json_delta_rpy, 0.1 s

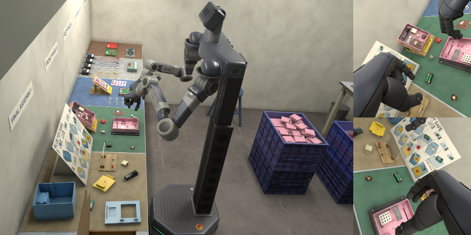R 403 -180 261, 0 0 -100, 76 65 0, 53, tips 15 -6 125, 21 62 125, 4 63 125, -10 40 66, -21 38 62. L 433 0 311, -1 0 -100, -82 57 0, 18, tips 15 -24 124, 15 -70 126, 6 -43 74, -10 -40 66, -21 -39 59. Base. Camera 459 1558 1255, -16 -83 -53, -99 10 13

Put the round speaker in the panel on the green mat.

{"right": {"position": {"x": 0.3, "y": -0.9, "z": -12.6}, "grip": 0.55}, "left": {"position": {"x": 0.5, "y": 0.0, "z": -12.0}, "grip": 0.18}}
